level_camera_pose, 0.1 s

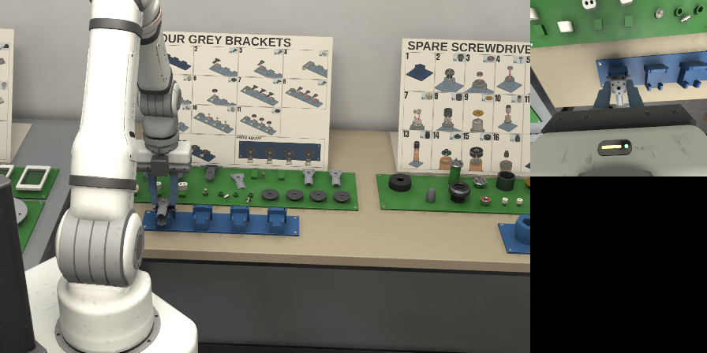R -182 966 1489, 0 100 0, 100 0 -2, 28. Base. Camera 1024, 1 52 85, 100 -2 0
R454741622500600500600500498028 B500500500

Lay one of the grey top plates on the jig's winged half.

R454742622500600500600500498020
